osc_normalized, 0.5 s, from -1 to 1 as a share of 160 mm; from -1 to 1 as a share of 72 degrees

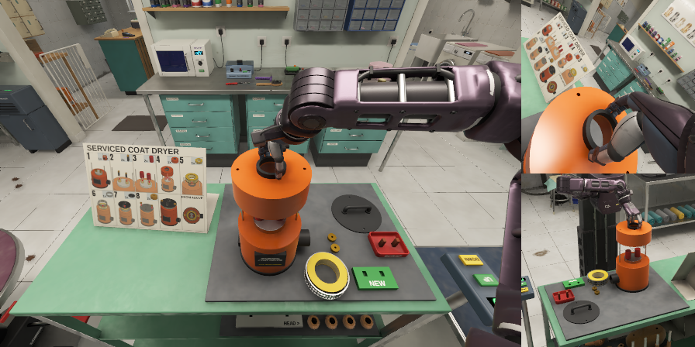R 488 -61 363, -1 0 -100, 96 29 -1, 59, tips 13 3 105, 20 75 106, 5 75 106, -9 36 47, -18 35 42. Base. Camera 136 -9 652, 75 -6 -66, -8 -100 0

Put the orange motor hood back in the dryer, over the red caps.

[-0.007, -0.002, -0.052, 0.000, 0.000, 0.000, -0.09, 0.000, 0.000, 0.000, 0.000, 0.000, 0.000, 0.000, 0.000, 0.000, 0.000, 0.000, 0.000, 0.000, 0.000, 0.000, 0.000, 0.000, 0.000]
